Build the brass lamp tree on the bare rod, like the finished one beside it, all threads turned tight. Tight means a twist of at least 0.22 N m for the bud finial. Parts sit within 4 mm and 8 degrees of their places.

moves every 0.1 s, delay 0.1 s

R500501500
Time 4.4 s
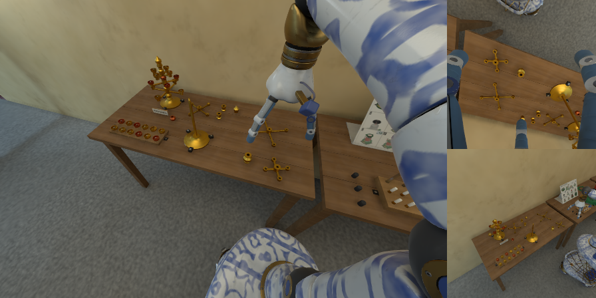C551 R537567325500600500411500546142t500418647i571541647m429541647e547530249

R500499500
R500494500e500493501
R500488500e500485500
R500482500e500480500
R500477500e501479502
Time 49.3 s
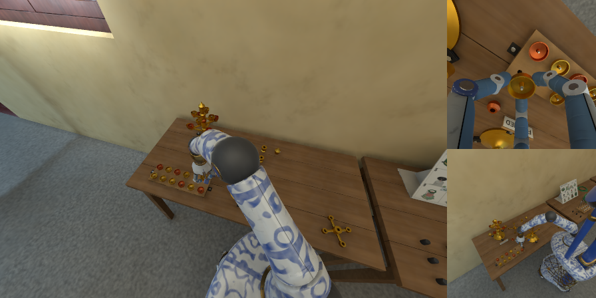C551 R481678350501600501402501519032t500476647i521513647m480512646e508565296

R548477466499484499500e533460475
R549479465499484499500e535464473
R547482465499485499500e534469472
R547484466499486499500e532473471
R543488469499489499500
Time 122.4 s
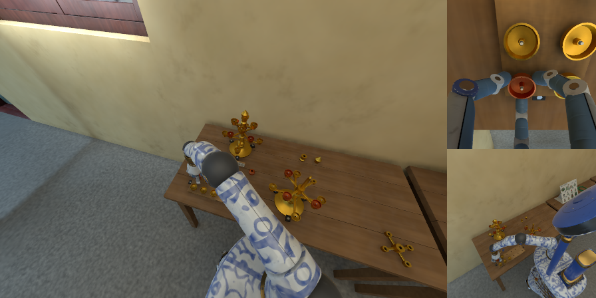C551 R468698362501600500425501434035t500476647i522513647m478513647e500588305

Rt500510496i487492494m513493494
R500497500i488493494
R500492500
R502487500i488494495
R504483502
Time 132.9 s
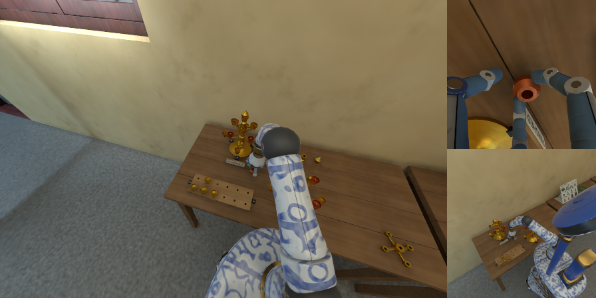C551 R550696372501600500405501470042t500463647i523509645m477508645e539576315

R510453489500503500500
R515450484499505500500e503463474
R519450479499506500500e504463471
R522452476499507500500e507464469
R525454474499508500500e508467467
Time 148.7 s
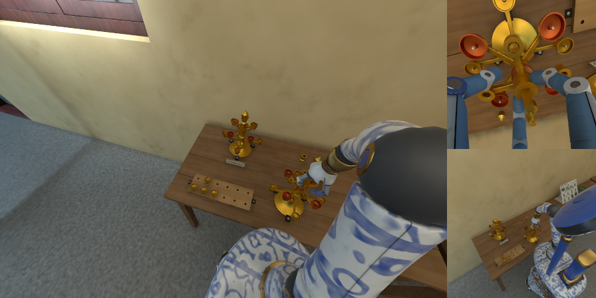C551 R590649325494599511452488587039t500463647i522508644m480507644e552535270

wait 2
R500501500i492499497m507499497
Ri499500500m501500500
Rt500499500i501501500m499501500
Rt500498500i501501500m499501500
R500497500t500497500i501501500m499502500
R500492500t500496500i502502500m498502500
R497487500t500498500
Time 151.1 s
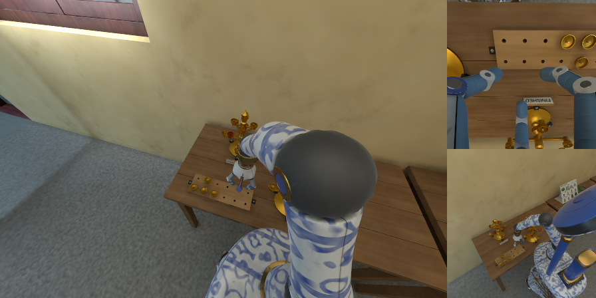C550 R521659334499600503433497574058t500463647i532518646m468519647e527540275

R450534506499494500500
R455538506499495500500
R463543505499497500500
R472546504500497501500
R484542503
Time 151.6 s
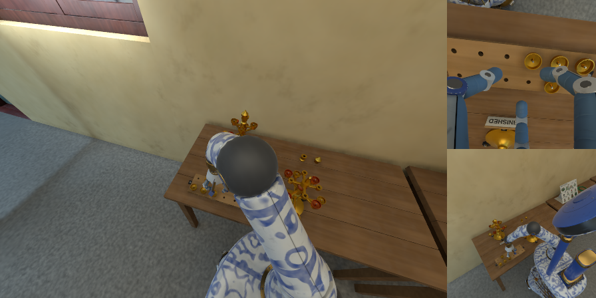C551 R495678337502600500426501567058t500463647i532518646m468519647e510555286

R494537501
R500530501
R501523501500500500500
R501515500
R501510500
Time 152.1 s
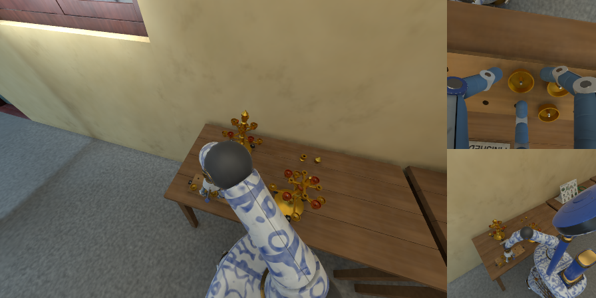C551 R491696338501600500425501566058t500463647i532518646m468519647e504567295

hold
R500502500
Rm499500500
hold
hold
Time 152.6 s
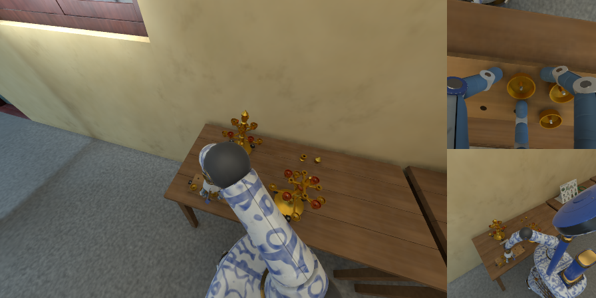C551 R491699338501600500425501566058t500463647i532518646m468519647e504568296

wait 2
R501502500
hold
R500502500
R500502500m499500500e497500497
hold
Rt500506500i495498500m504497500
Rt500511500i491495500m510494500
Rt500512500i490495500m510494500
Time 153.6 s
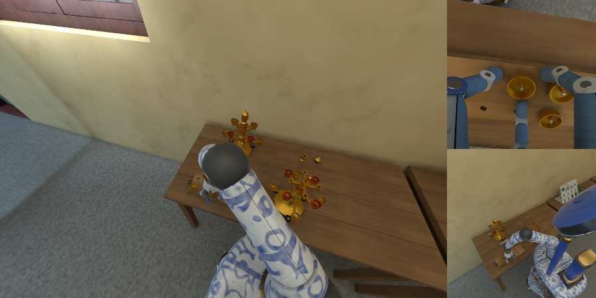C550 R491698338501600500425500566056t500464647i531518646m468518646e503568295

Rt500512500i490494500m510494500
Rt500505500i495497500
Rt500500499i501500500m501499500
Rt500505498i495497498m505497498
Rt500509496i490494495m510495495
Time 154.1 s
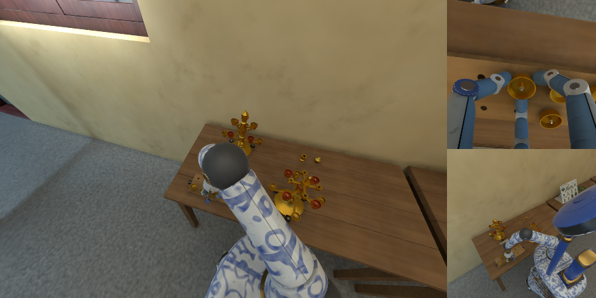C550 R491698338501600500425501566035t500475647i522513647m478512647e503568295

Rt500513495i485492493m514493493
Rt500511496i486492494
R500499500m513493494
R500493500
R502486501
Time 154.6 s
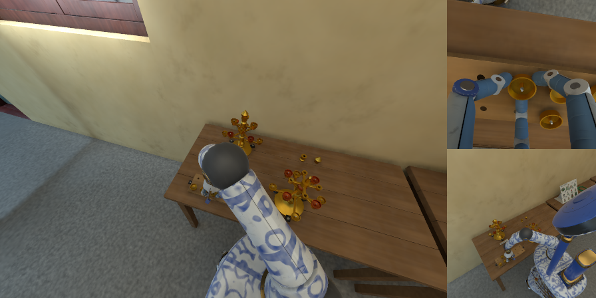C551 R491698338501600500425501566032t500477646i521512646m479512646e503568295

R505480502
R513476505
R525472510
R537469513500499500500
R546468514
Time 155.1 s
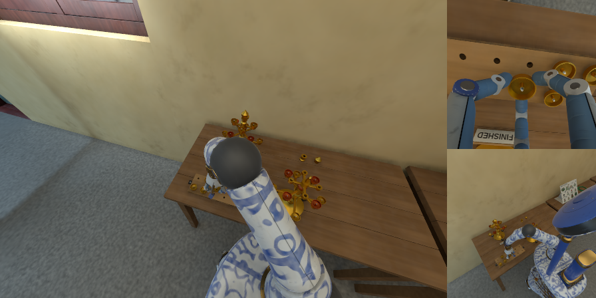C551 R497686340501600500425500566032t500477646i521512646m479512646e509560292

R551467514500498500500
R552468512
R553468510500498499500
R554469507500497499500e526483489
R556470505499497499500e525485489
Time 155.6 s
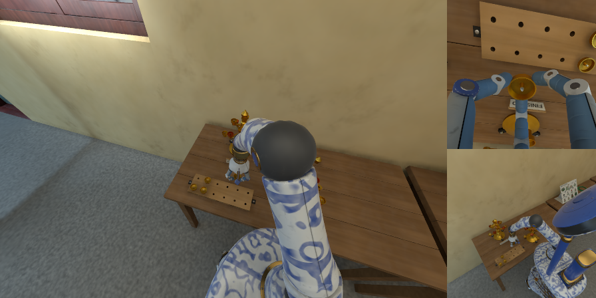C551 R524668347500600501422500563032t500477646i521512646m479512646e527548289

R555471503499497500500e525487489
R556471502500497500500
R556472499500497499500
R556473497500498499500
R556474495500498499500
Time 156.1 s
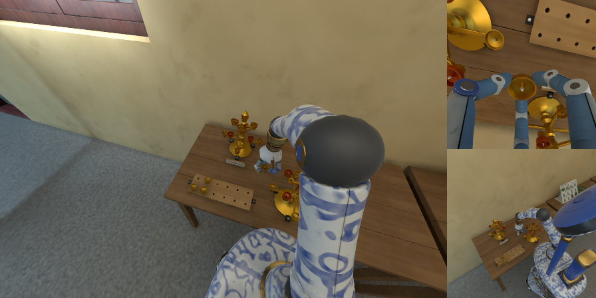C551 R555651347500600500419500558032t500477646i521512646m479512646e541541283

R556475492
R554477490499499500500
R549482489499499500500
R540489490500499499500
R530495491
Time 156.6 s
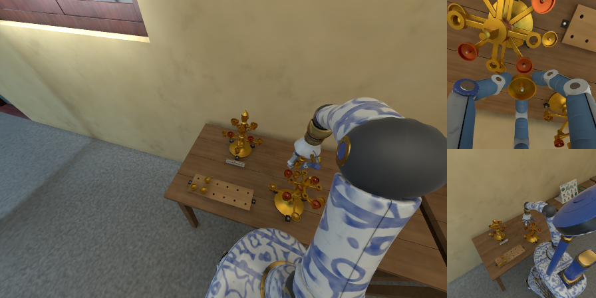C551 R584638342500600500417500556032t500477646i521512646m479512646e552538278

R520503493
R511508496
R504509498i486493494
R501507499
R500504500
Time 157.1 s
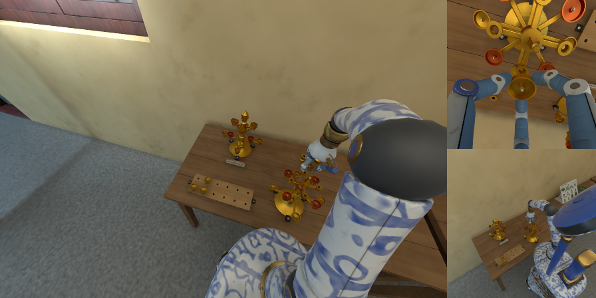C551 R594639339501600500417500556032t500477646i521512646m479512646e555539278

hold
hold
hold
R499504501
R499508501
R499511501
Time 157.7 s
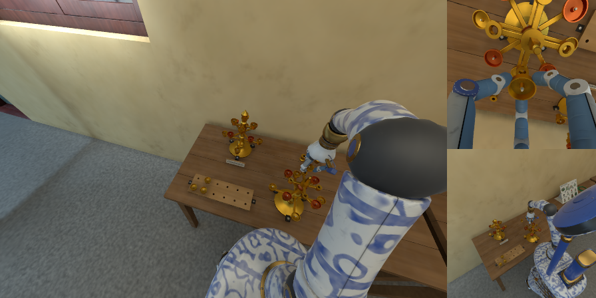C550 R594640339501600500417501556032t500477646i521512646m479512646e555539279

R500512500
R500512499e497503506
R500511500e497503506
R500509500
R501507500
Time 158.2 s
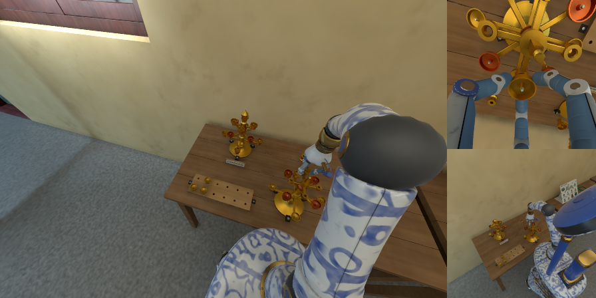C551 R593646339501600500417501556032t500477646i521512646m479512646e555541282

hold
R500502500
hold
Ri485493494m513494495
Rt500508497i489495495m510496496
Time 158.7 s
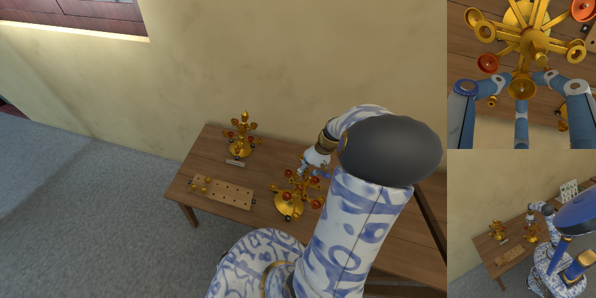C551 R594648339501600500417501556032t500477646i521512646m479512646e555541283

Rt500503499i496498499m504498499
Rt500499500i501500500m499500500
R500500500t500498500i501500500m499500500
R500499500t500498500i501501500m499501500
R500495500t500498500i502501500m498501500
R499491500t500497500i503502500m497502500
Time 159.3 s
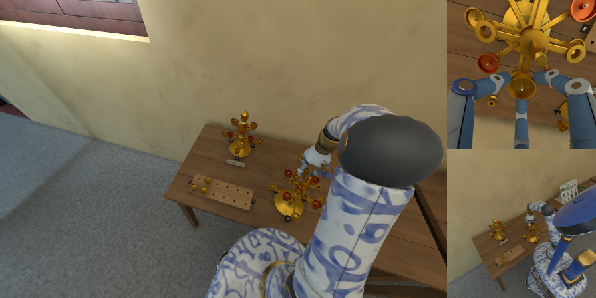C551 R594647339501600500417501556036t500475647i523513646m477513647e555541282

R495488500t500496500
R488488502
R473493504t500498500
R460499506500499500500
R449504507500498500500
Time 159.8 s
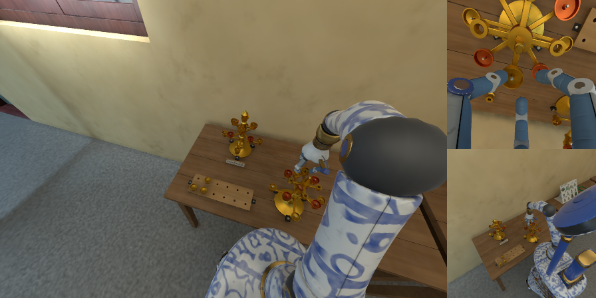C551 R587642340501600500417501556044t500471647i526515647m474515647e552539278

R441508508500497500500
R438511509500496501500
R438514509499496501500
R439516509500496501500
R439517508500495501500e476507508
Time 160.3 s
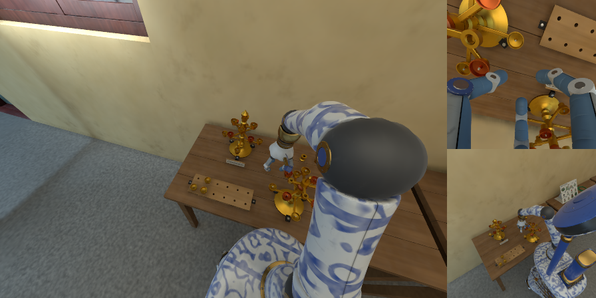C550 R556646345501600500414501551044t500470647i526515647m474515647e543539279

R440517508500494501500
R440519509500494500500
R441521509500495500500
R441523508500495501500
R442525508501495501500
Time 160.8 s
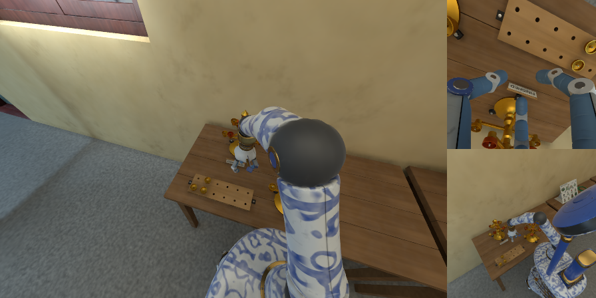C551 R523655351502600499409502542044t500470647i526515647m474515647e529545286

R443528508501495501500
R446531508500496501500
R449536508500496501500e470531515
R455542507501497501500e471534514
R464546506501498501500e476534514
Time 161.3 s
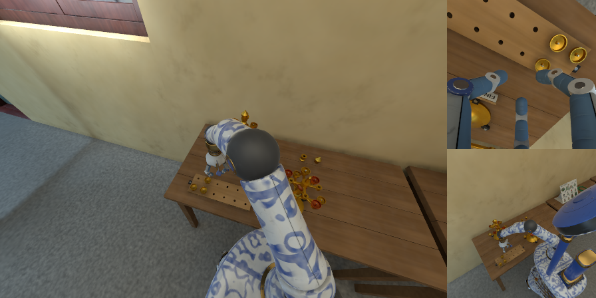C551 R493671355501600499406502534044t500470647i526515647m474515647e513560295

R478544504
R491540502
R498532501
R500525501
R501517500
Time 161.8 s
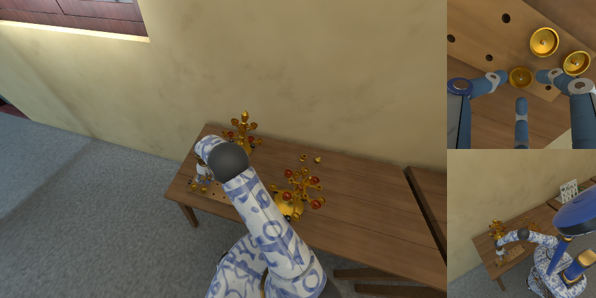C551 R482693357501600499405501532044t500470647i526515647m474515647e505576302

R501511500
hold
hold
R501501500
hold
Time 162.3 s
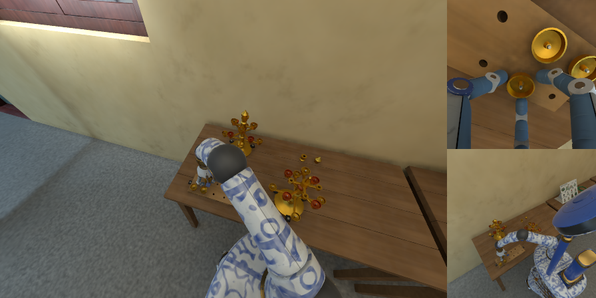C551 R482698357501600500405501532044t500470647i526515647m474515647e504579303

Rt500503500i498498500m502499500
Rt500508500i493496500m507496500
Rt500501500i498499500m502499500
Rt500505499i493496498m507496498
Rt500509496i489494495m511493495
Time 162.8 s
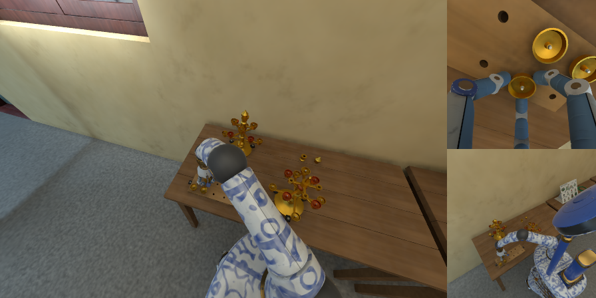C551 R482698357501600500405501532036t500475647i523513647m478513647e504579304

Rt500512496i486492494m514492494
R500500500
R500496500t500510496
R500490500
R503484499
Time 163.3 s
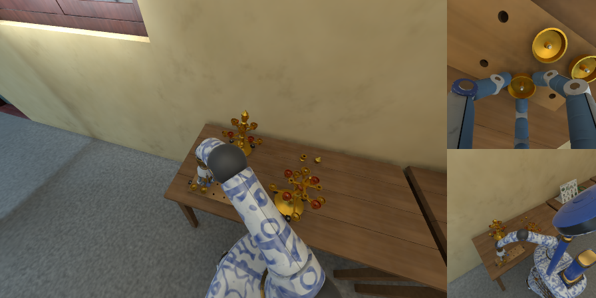C551 R482697357501600500405501532032t500476646i521512646m479512646e505579303

R507479497
R517475493
R528472489500499500500
R538471485499498500500
R545469482499497500500e526462481
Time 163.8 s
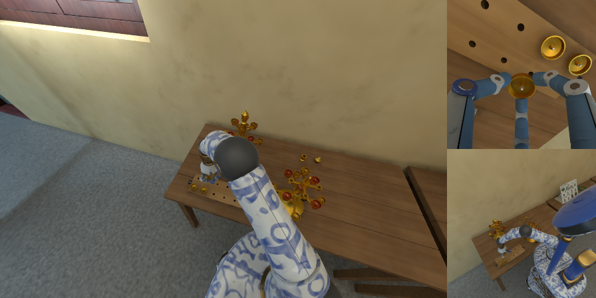C551 R489685354500600500405500532032t500476646i521512646m479512646e510567299

R548469480499496500500
R549470479499496499500
R551472480499496499500
R551472480500495499500
R551472479500495499500
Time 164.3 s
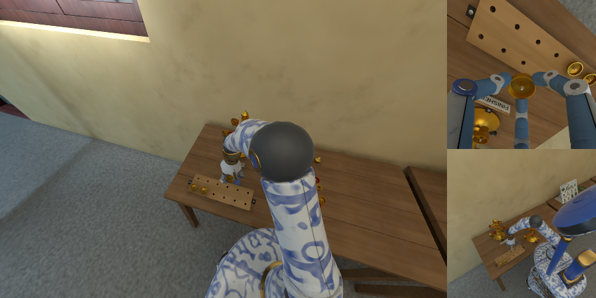C551 R515668343500600500403500526032t500476646i521512646m479512646e526548288

R550473479499495499500
R551474479499494500500
R552475479499494500500
R552475479499495499500
R552475480499495499500
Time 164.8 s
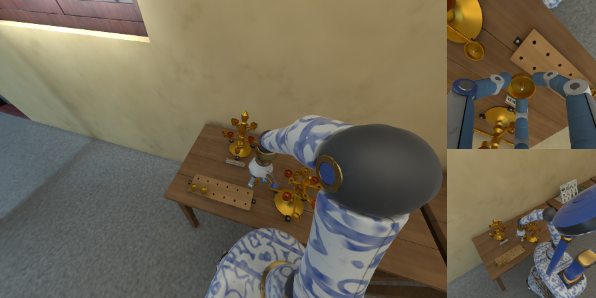C551 R542653331499600500401499515032t500476646i521512646m479512646e542536271

R553476479499496499500
R553477479499496499500
R550479480499497499500
R547482481499498499500
R540488484
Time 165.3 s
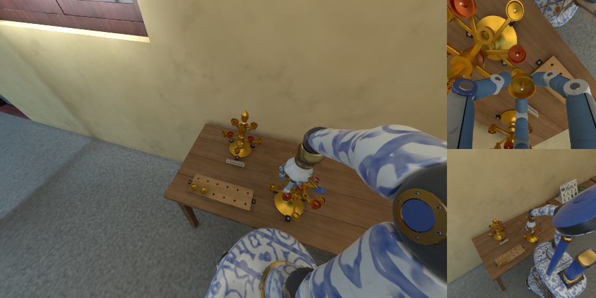C551 R569639319500600500400500508032t500476646i521512646m479512646e551531255

R532493488500499499500
R523500492
R515506494
R508509497
R502509500
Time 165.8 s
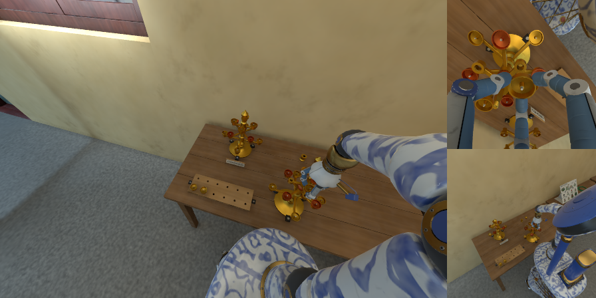C550 R585637313500600500400500506032t500476646i521512646m479512646e553531252

hold
R500502500
hold
hold
R500505500
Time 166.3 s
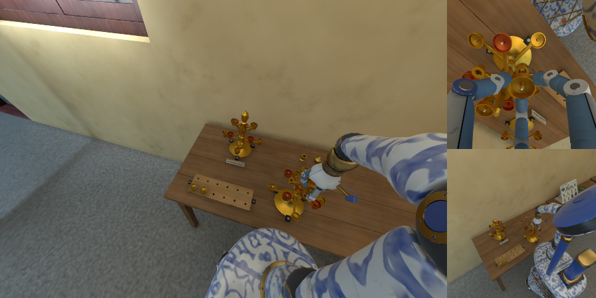C551 R585639313500600499400500507032t500476646i521512646m479512646e553531254

R500510499
R500512499
R499512500
R500512500
R500511500
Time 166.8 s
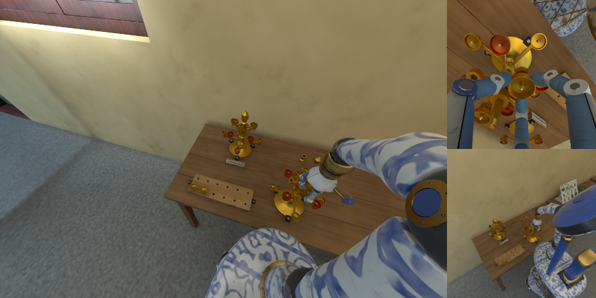C551 R585644313500600499400500506032t500476646i521512646m479512646e553531257

R500509500
R500507500
hold
hold
hold
Rt500505498i494496497m507496497
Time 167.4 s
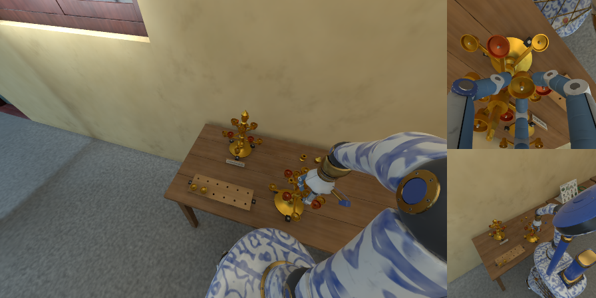C551 R585647313500600499400501507032t500476646i521512646m479512646e554532259

Rt500501500i499500500m501500500
Rt500499500i501500500m499500500
R500500500t500498500i501501500m499501500
R500495500t500498500i502501500m498501500
R499491500t500498500i502501500m498501500
R495488501t500497500i502501500m497501500
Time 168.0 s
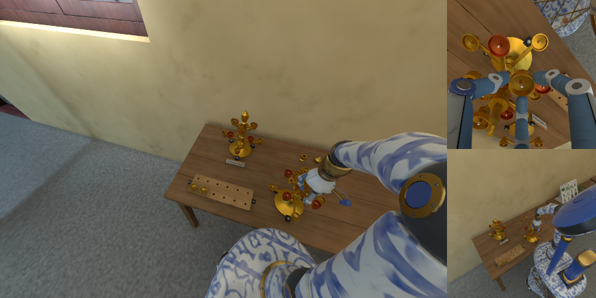C551 R585645313500600499400500507038t500473647i523514646m477514646e554532258

R488488503i502501500
R475493507500501500500t500498500m498501500
R461499510500502500500
R450505513500504500500i501500500
R442509515500507501500
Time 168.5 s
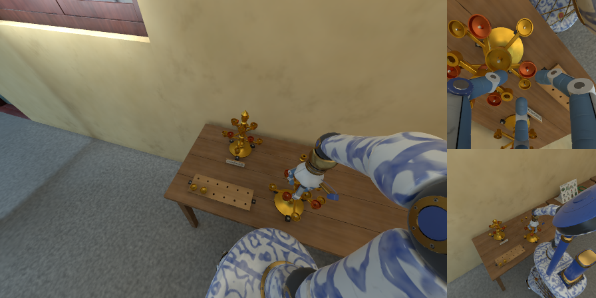C551 R572641316501600499400501509043t500470647i525515646m474515647e552531254

R440512515500509501500
R440514515500510501500e484504516
R439516515500511501500
R439517515500512501500
R440519515501513501500
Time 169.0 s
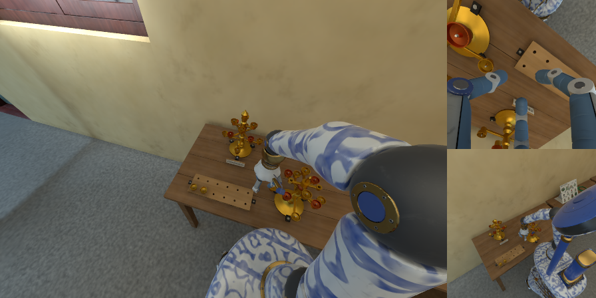C551 R539648325501600499404502527044t500470647i526515646m474515647e544533262

R441520516501514501500
R442522515501514501500
R442524515501513501500
R443526515500513501500e464521522
R445528514500512501500
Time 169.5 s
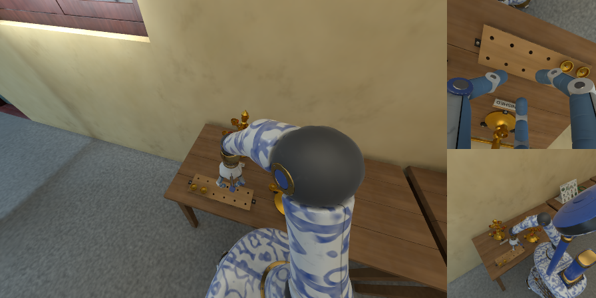C551 R508659334502600499413502550044t500470647i526515646m474515647e529540277

R447532514501511501500
R450537514501509501500
R456543512501507501500
R465547510501505501500
R479545506501503501500
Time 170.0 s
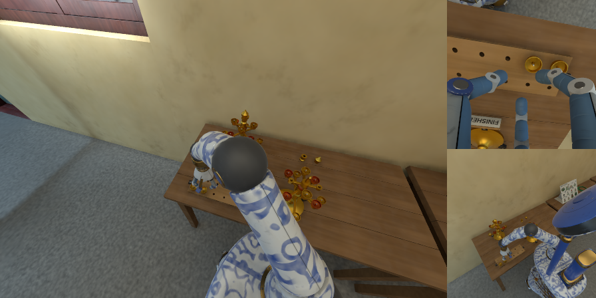C551 R481678341502600499423502564044t500470647i526515646m474515647e509557289

R490541503
R497533502
R500526501
R501518500
R501511500
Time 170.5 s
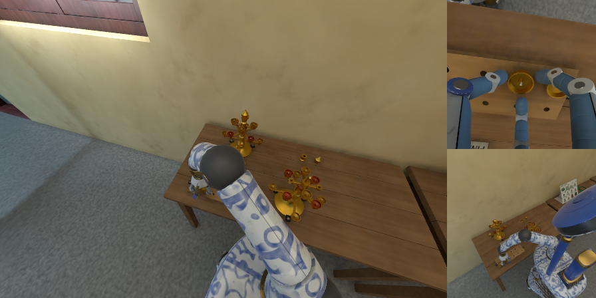C551 R477696342501600500424501565044t500470647i526515646m474515647e502571296

R501505500
hold
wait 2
Rt500505500i496498500m505497500
Rt500511500i491495500m509495500
Rt500503499i496498499m504498499
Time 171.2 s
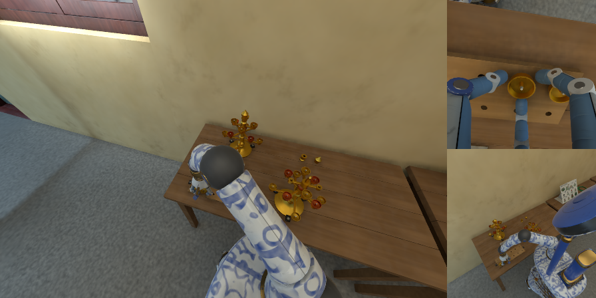C551 R477698342501600500424501565042t500471647i525514646m475515647e501573297

Rt500506498i492495497m508495497
Rt500509495i487493493m513492493
Rt500510496i487493494
R500498500
R500493500
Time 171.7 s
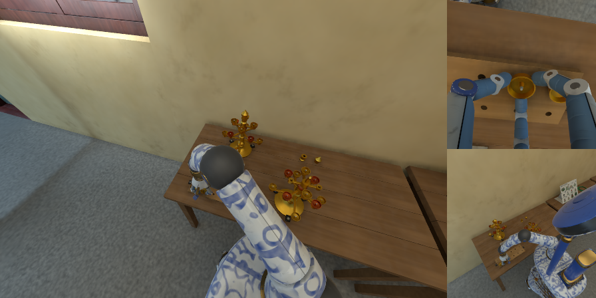C551 R477698342501600500424501565032t500477646i521512646m479512646e501573297

R502487500
R504481500
R513475498e509478489
R525471497500501500500
R536469496500503500500
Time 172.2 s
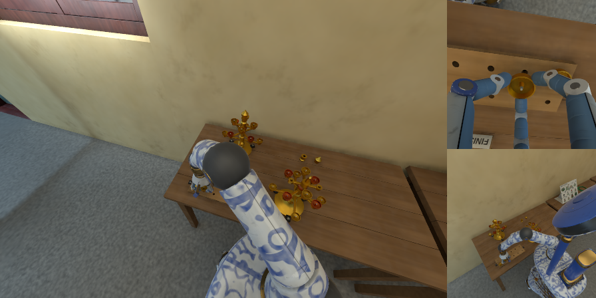C551 R480689342501600500424500565032t500477646i521512646m479511646e504566294

R546467496500505500500
R551466495499506500500
R553467494499507499500
R553468494499507499500
R553469494499508499500
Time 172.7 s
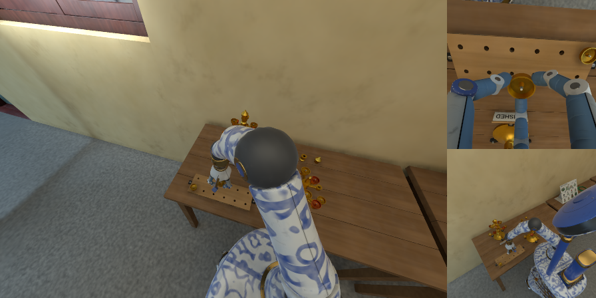C551 R504671339500600500430500572032t500477646i521512646m479511646e520549286

R554470495500509499500
R555470495500509499500m513494494
R555471494499509500500
R555471494499509500500
R555472495499508499500
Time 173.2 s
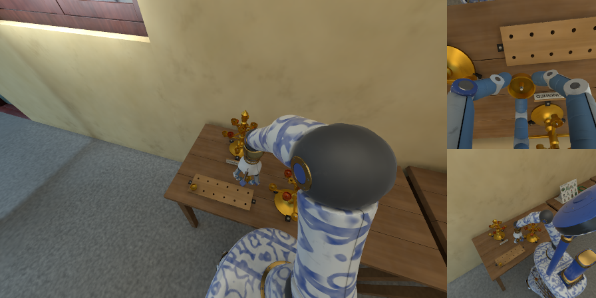C550 R533654335500600500443500582032t500477646i521512646m479512646e536538274

R556473495499507499500
R556475495499507499500
R553477495500506499500
R546482495
R539488496500502499500
